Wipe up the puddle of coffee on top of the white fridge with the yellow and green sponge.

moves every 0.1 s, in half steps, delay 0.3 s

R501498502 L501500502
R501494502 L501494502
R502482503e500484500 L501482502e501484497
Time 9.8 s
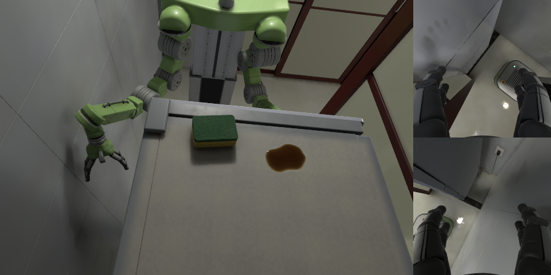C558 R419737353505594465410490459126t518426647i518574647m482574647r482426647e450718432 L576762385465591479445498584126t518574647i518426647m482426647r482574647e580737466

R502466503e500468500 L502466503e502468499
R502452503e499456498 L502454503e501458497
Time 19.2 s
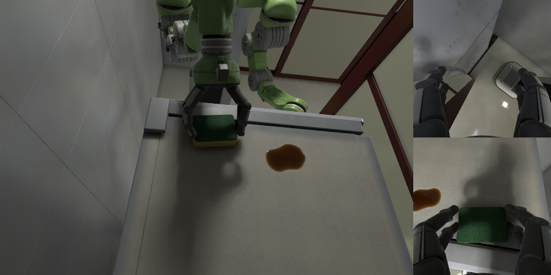C558 R513609325507577436401500489083t518449646i518549647m482552647r482449646e496620413 L576738385465591479445498584126t518574647i518426647m482426647r482574647e580713466

Rt500500499i500503500
Rt500499500m500497500
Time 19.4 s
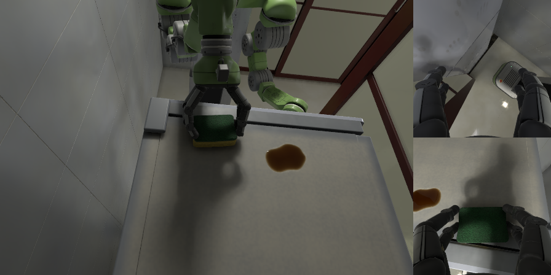C558 R513609325507577436401500489078t518451647i518546647m482551647r482450646e496620413 L576738385465591479445498584126t518574647i518426647m482426647r482574647e580713466

Rr500503500
Rr500504500
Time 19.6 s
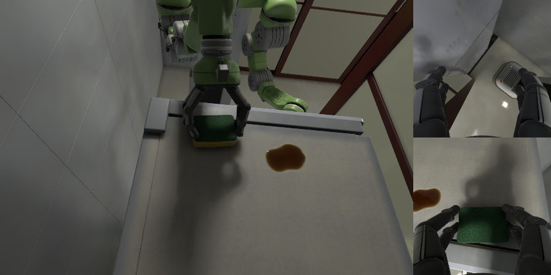C558 R513609325507577436401500489077t518452647i518545647m482550647r482450647e496620413 L576738384465592479445498584126t518574647i518426647m482426647r482574647e580713466

R498496504m500496500
R496484512r500505500
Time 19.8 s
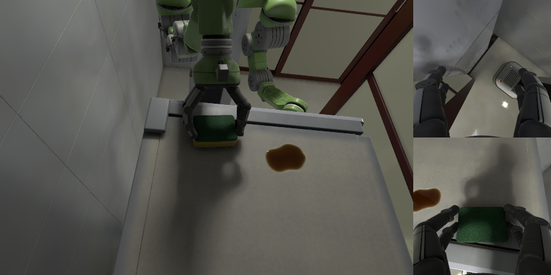C558 R513609325507577436401500489080t518451646i518548647m482550646r482449647e496620413 L576738385465591479445498584126t518574647i518426647m482426647r482574647e580713466

R493470522
R493456532m500496500r500505500
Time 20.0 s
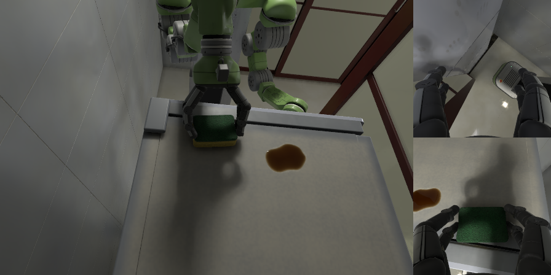C558 R513609325507577436401500489081t518451647i518548647m482550646r482449647e496620413 L576738385465591479445498584126t518574647i518426647m482426647r482574647e580713466

R491452533m500495500r500505500
R500464517499490498500
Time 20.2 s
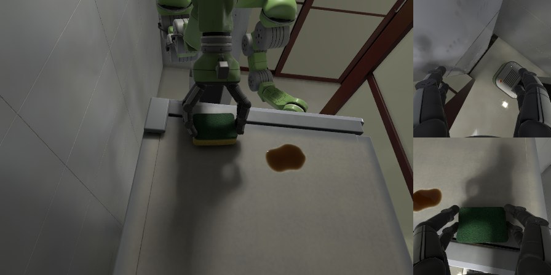C558 R513607326507577436401500489081t518451647i518548647m482550646r482450647e496619414 L576738384465592479445498584126t518574647i518426647m482426647r482574647e580713466

R508480497497478499500r500505500
R513488484494472499500
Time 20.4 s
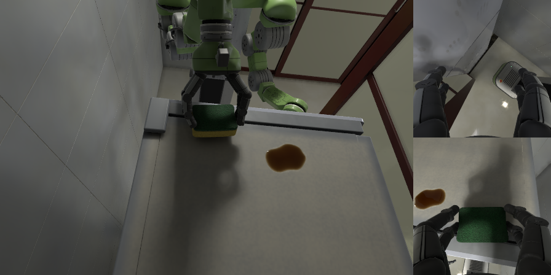C558 R512602329507577436401500489081t518451647i518548647m482550646r482450647e496615416 L576738384465592479445498584126t518574647i518426647m482426647r482574647e580713466

R514490481494472499500m500495501r500505500
R513492484496474498500
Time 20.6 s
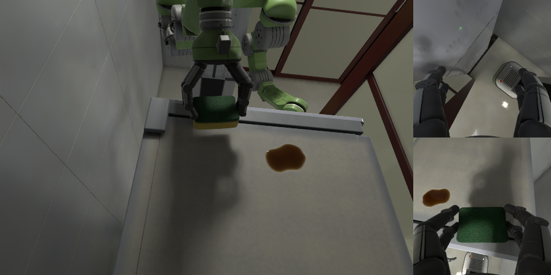C558 R513599330511576436401500484081t518451647i518548647m482549646r482450646e495611417 L577738385465591479445498584126t518574647i518426647m482426647r482574647e580713466

R511492488496476498500
R508492494496482498500r500505500
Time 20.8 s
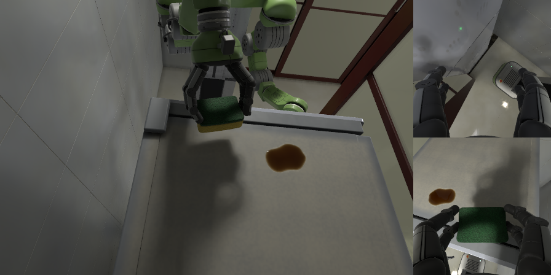C558 R515598327518575436404500473081t518451647i518548647m482549646r482451646e493610417 L576738385465591479445498584126t518574647i518426647m482426647r482574647e581713466

R506494498496488498500m500495500
hold
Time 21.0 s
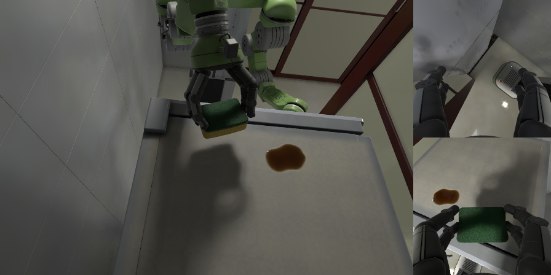C558 R516597325524574438407500464081t518451647i518548647m482549647r482451646e492608416 L576738384465592479445498584126t518574647i518426647m482426647r482574647e581713466

R499500503500498500500
hold
